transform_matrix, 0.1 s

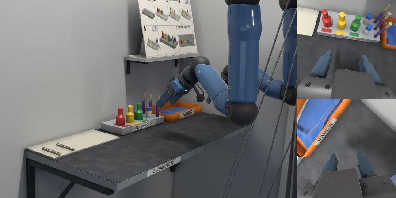R 428 -274 97, 42 0 -91, -52 -82 -24, 50. L 443 87 144, 67 0 -74, -1 -100 0, 70. Base. Camera -567 1476 517, 61 -77 -21, -78 -63 5
right matrix: 0.741 -0.523 0.421 0.428 -0.577 -0.817 0.000 -0.274 0.344 -0.243 -0.907 0.097; gripper: 0.050
left matrix: 0.742 -0.008 0.670 0.443 -0.006 -1.000 -0.004 0.087 0.670 -0.001 -0.743 0.144; gripper: 0.070
base: 0.000 0.000 0.000

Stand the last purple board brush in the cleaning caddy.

done
